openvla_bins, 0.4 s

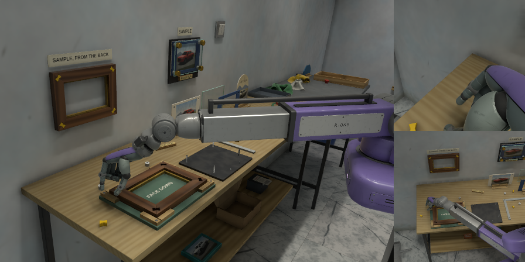R -244 161 919, -23 97 -7, -92 -20 33, 16, tips 15 23 122, 15 72 123, 6 37 87, -8 31 79, -18 33 70. Base. Camera 578, 6 -93 -37

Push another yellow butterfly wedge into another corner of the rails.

126 140 112 132 74 104 45 128 128 128 128 128 128 128 128 128 128 128 128 128 128 128 128 128 128
